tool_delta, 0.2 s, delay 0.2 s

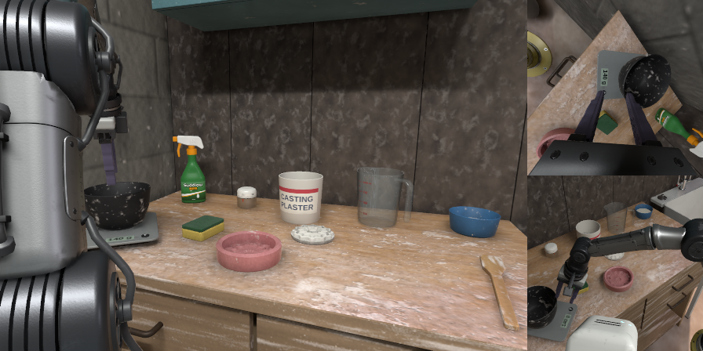R -326 136 711, -11 94 32, -31 -34 89, 40. Camera 1161, 0 20 98, 100 0 0

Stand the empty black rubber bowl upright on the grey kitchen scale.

R500499498
